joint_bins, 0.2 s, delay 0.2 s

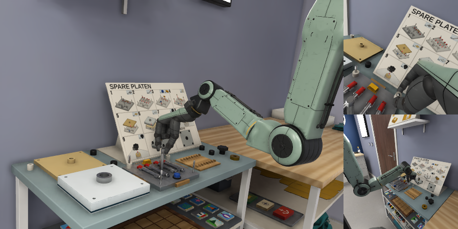R joints 9 1 109 22 -75 -14, 570 32 57, 0 21 -98, 98 17 4, 3, tips 20 40 149, 21 71 150, 8 54 76, -13 51 68. Torso joints 706. Base. Camera -191 691 377, 73 -66 -19, -65 -75 9

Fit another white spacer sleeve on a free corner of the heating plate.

128 128 125 128 131 127 0 127 125 129 127 131 129 128 128 128 128 128 128 128 128 128 128
